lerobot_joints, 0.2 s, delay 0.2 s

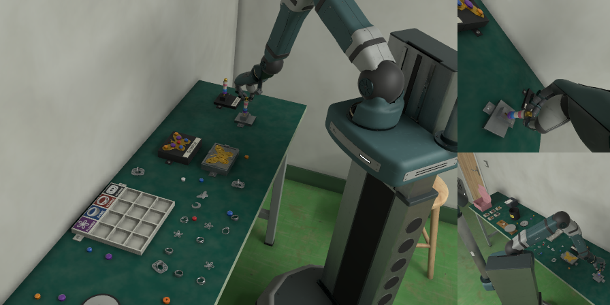R joints 84 54 107 -22 -30, 115 -570 106, -29 -17 -94, 50 -87 0, 12, tips 15 33 125, 24 60 126, 6 61 125. Torso joints 777. Base. Camera 965 846 1083, -39 -70 -60, -89 45 6
{"j1.pos": 84.1, "j2.pos": 53.8, "j3.pos": 107.2, "j4.pos": -22.2, "j5.pos": -30.4, "grip.pos": 12, "thumb_x.pos": 14.9, "thumb_y.pos": 33.4, "thumb_z.pos": 124.5, "index_x.pos": 23.7, "index_y.pos": 59.6, "index_z.pos": 125.6, "middle_x.pos": 6.3, "middle_y.pos": 60.6, "middle_z.pos": 125.2, "t1.pos": 776.6, "forward.pos": 0.0, "left.pos": 0.0, "turn_left.pos": 0.0}

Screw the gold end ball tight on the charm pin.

{"j1.pos": 84.0, "j2.pos": 53.8, "j3.pos": 107.2, "j4.pos": -22.2, "j5.pos": -30.4, "grip.pos": 0, "thumb_x.pos": 14.8, "thumb_y.pos": 33.1, "thumb_z.pos": 124.8, "index_x.pos": 23.8, "index_y.pos": 58.6, "index_z.pos": 124.7, "middle_x.pos": 6.3, "middle_y.pos": 52.5, "middle_z.pos": 125.3, "t1.pos": 776.6, "forward.pos": 0.0, "left.pos": 0.0, "turn_left.pos": 0.0}
